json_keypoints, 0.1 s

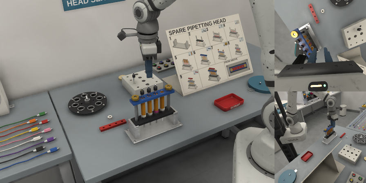R 487 -206 210, 1 0 -100, 39 -92 0, 25. Base. Camera 234 622 665, 29 -80 -52, -95 -31 -6
{"arm": {"points": [486.3, -206.5, 330.4, 478.4, -186.0, 210.3, 495.8, -227.0, 210.4]}, "base": [0.0, 0.0, 0.000]}

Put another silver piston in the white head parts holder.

{"arm": {"points": [458.2, -165.2, 340.2, 443.8, -146.6, 220.1, 474.1, -183.3, 220.3]}}
